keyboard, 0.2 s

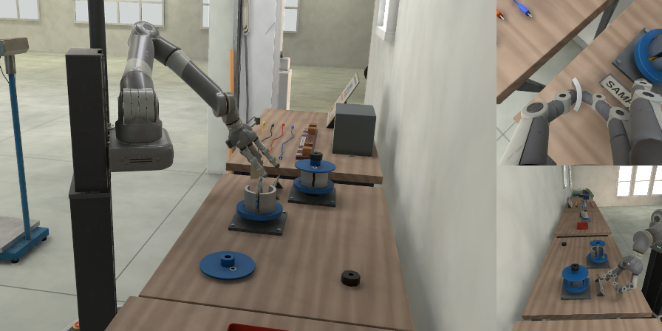R 52 603 1913, 47 86 23, 51 -5 -86, 2, tips 0 -14 175, 30 104 173, 0 12 177, -30 100 175. Base. Camera 1508, 1 31 95, 100 -4 0

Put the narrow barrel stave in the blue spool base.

> r29 s17 q9 x2
